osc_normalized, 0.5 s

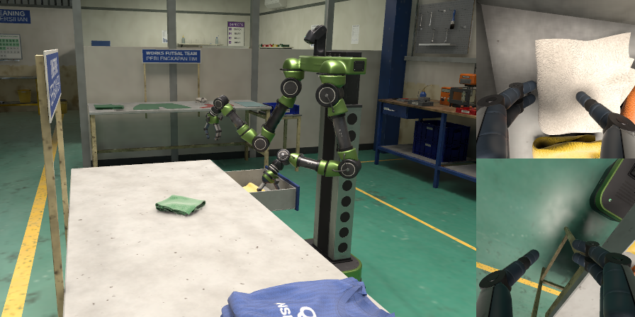R 483 -488 903, 1 0 -100, -53 85 0, 50, tips 0 -34 145, 12 33 146, -12 33 147. L 327 71 668, 6 0 -100, 100 0 6, 62, tips 0 40 145, 12 -38 147, -12 -39 147. Base. Camera 1231 2202 1441, -31 -92 -23, -95 32 1

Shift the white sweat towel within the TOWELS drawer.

[0.000, 0.000, 0.000, 0.000, 0.000, 0.000, 0.20, 0.000, 0.000, 0.000, 0.000, 0.000, 0.000, 0.000, 0.000, 0.000, -0.051, 0.001, 0.000, 0.001, 0.076, -0.001, -0.08, 0.000, -0.009, 0.001, 0.000, 0.010, 0.000, 0.000, 0.015, 0.002, 0.000, 0.000, 0.000]
